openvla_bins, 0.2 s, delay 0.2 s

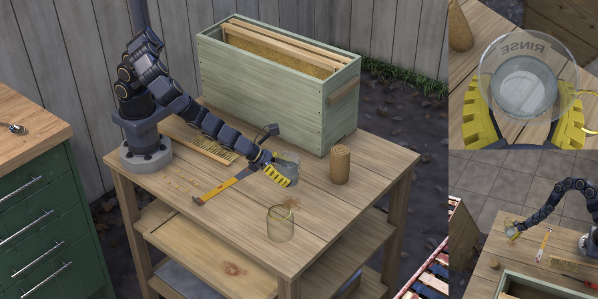R 166 61 1610, 85 49 18, -19 61 -77, 56. Camera 1178, -8 -79 -61

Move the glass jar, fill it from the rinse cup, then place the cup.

127 129 126 128 129 129 133
